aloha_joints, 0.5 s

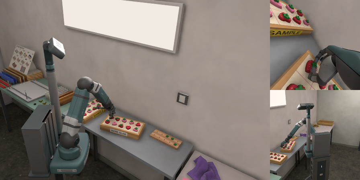R joints -64 27 116 0 -9, 288 495 59, 9 -2 -100, 32 95 1, 7, tips 17 31 107, 20 60 107, 6 45 63. Torso joints 594. Camera 366 -966 1081, 6 89 -46, 100 -4 6
[-1.121, 0.464, 2.021, -0.001, -0.158, 0.07, 0.017, 0.031, 0.107, 0.020, 0.060, 0.107, 0.006, 0.045, 0.063, 0.594]

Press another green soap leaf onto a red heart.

[-1.122, 0.461, 2.021, 0.007, -0.160, 0.09, 0.017, 0.028, 0.107, 0.020, 0.063, 0.107, 0.006, 0.044, 0.063, 0.594]
